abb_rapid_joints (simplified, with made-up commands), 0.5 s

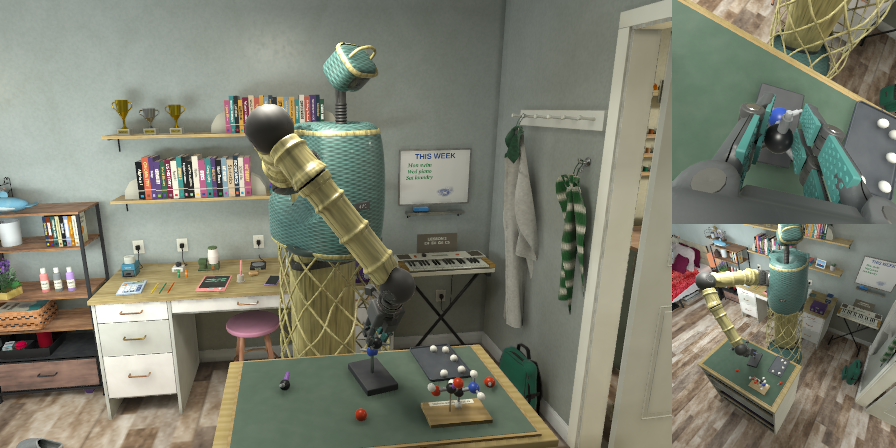R joints 116 26 27 104 145 60 39, 585 -187 159, -55 8 -83, 14 99 0, 30. Torso joints 813. Camera 1572 -811 769, -86 44 -25, 46 89 -1
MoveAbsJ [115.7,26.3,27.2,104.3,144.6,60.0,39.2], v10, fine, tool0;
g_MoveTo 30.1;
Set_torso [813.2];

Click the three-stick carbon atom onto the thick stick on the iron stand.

MoveAbsJ [114.7,26.2,27.0,104.7,144.2,58.8,39.5], v20, fine, tool0;
g_MoveTo 0.2;
Set_torso [812.3];
